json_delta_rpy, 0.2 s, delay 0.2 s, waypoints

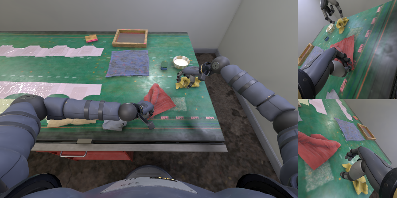R 609 -205 965, -1 10 -99, 71 70 7, 48, tips 15 15 125, 24 78 125, 6 78 125, -10 40 66, -21 39 60. L 432 6 893, 3 -2 -100, -80 60 -4, 0, tips 17 -41 123, 25 -55 126, 7 -53 125, -10 -43 56, -22 -42 51. Base. Head 0 55. Camera 122 1 1499, 57 0 -82, 0 -100 0

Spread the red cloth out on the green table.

{"right": {"position": {"x": 0.2, "y": 6.0, "z": -2.2}, "rotation": {"roll": 0.1, "pitch": 0.0, "yaw": 0.2}, "thumb": {"thumb_x": 0.1, "thumb_y": -0.2, "thumb_z": 0.0}, "index": {"index_x": -0.5, "index_y": -0.4, "index_z": -0.1}, "middle": {"middle_x": 0.0, "middle_y": -0.3, "middle_z": -0.1}, "ring": {"ring_x": -0.2, "ring_y": 0.0, "ring_z": -0.5}, "little": {"little_x": 0.2, "little_y": 0.0, "little_z": 0.0}}, "left": {"position": {"x": -4.0, "y": 6.0, "z": -0.1}, "rotation": {"roll": 0.0, "pitch": 0.1, "yaw": -0.3}, "thumb": {"thumb_x": 0.4, "thumb_y": -15.8, "thumb_z": -6.3}, "index": {"index_x": -3.1, "index_y": 11.9, "index_z": -4.8}, "middle": {"middle_x": -1.6, "middle_y": 8.5, "middle_z": -4.4}, "ring": {"ring_x": -0.1, "ring_y": -0.2, "ring_z": -0.4}, "little": {"little_x": 0.3, "little_y": 0.0, "little_z": 0.1}}}
